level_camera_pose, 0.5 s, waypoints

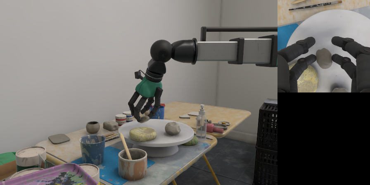R 10 208 803, -26 91 31, 77 0 64, 27, tips 18 -22 147, 18 21 146, -18 23 146, -18 -23 147. Camera 337, 0 16 99, 100 0 0
R502552451474591531577500564027t500500500i500500500m500500500r500500500

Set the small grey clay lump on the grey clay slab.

R493552453472591530574500568028m500497500r500503500
